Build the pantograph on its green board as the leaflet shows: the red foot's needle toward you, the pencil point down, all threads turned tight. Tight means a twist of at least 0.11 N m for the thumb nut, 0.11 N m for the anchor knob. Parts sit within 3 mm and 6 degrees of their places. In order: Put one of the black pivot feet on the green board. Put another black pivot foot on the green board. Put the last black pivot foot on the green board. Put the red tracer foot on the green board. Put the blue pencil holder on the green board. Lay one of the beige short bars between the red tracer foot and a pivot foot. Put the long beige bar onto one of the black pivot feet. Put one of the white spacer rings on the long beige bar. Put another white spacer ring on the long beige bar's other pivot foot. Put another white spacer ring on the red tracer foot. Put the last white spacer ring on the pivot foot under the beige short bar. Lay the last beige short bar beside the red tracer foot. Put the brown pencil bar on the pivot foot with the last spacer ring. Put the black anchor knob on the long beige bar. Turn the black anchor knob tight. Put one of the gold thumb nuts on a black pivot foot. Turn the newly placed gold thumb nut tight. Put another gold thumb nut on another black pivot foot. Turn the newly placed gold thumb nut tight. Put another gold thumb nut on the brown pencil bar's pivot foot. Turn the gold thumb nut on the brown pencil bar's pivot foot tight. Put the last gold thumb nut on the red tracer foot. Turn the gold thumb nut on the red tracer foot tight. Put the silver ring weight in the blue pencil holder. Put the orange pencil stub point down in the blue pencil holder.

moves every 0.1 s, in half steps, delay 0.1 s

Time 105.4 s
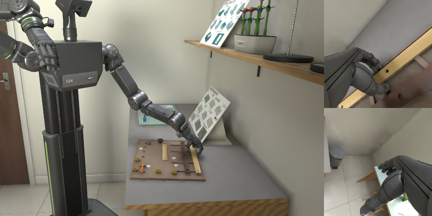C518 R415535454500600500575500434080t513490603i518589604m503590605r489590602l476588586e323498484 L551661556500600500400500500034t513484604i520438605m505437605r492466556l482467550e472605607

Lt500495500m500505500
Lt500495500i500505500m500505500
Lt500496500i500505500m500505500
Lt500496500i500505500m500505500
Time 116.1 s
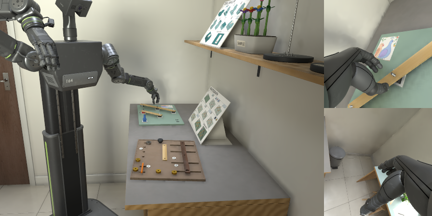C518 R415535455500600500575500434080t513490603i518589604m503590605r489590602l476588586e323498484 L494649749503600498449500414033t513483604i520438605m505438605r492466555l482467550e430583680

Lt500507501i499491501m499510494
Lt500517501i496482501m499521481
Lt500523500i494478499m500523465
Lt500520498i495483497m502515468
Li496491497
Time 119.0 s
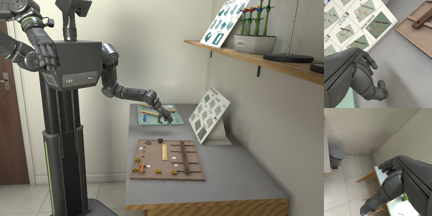C518 R415535454500600500575500434080t513490603i518589604m503590605r489590602l476588586e323498484 L513649625500600499400500501017t513481590i514440591m505464563r492466555l482467550e423603661

L522498338498554499500
L522498338497550501500
L520500337499548502500
L520498337500546500500
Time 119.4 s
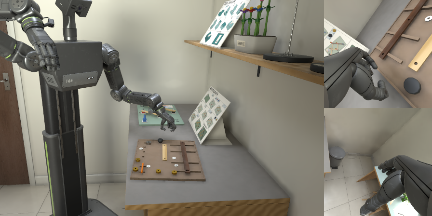C518 R415535454500600500575500434080t513490603i518589604m503590605r489590602l476588586e323498484 L518649592500600500407500536017t513481590i514440591m505464563r492466555l482467550e443608651

L522498338498544499500
L522498338498544499500
L521500340498542499500
L517516366500536500500
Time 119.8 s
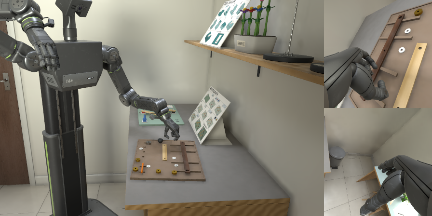C518 R415535454500600500575500434080t513490603i518589604m503590605r489590602l476588586e323498484 L522650567500600500418500557017t513481590i514440591m505464563r492466555l482467550e455610639

L511538407498524499500
L506542450498514499500
L501528479
hold
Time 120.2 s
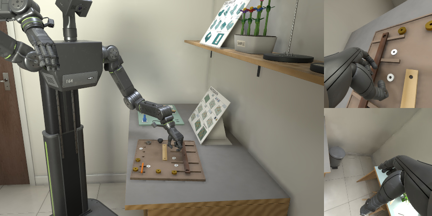C518 R415535454500600500575500434080t513490603i518589604m503590605r489590602l476588586e323498484 L524655548500600500429500570017t513481590i514440591m505464563r492466555l482467550e463610624

hold
hold
hold
hold
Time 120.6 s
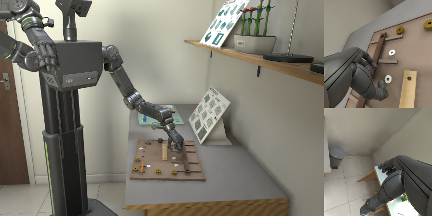C518 R415535454500600500575500434080t513490603i518589604m503590605r489590602l476588586e323498484 L524656547500600500429500571017t513481590i514440591m505464563r492466555l482467550e463610624

hold
L500498504
hold
hold
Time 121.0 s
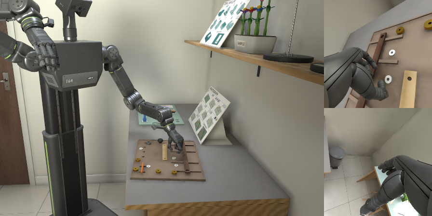C518 R415535454500600500575500434080t513490603i518589604m503590605r489590602l476588586e323498484 L524656547500600500429500571017t513481590i514440591m505464563r492466555l482467550e463610624

hold
L499502502500510500500
L499504502500522500500
L501508503500536500500
L501512503500542500500
